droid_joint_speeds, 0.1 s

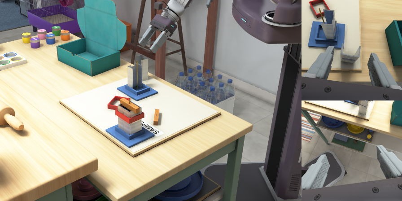R joints 50 -2 34 137 64 47 4, 272 -215 1075, 39 56 -73, 88 -45 13, 94. L joints -42 24 65 60 105 -44 134, 489 2 963, 61 35 -71, 49 -87 -1, 68. Torso joints 802. Base. Camera 605 1478 1532, -8 -87 -48, -100 8 1

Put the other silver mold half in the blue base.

[0.02, 0.00, 0.00, 0.01, -0.01, 0.00, -0.01, 0.00, 0.16, 0.36, -0.01, -0.29, -0.23, 0.11, 0.06, 0.28, 0.000, 0.000, 0.000, 0.00]
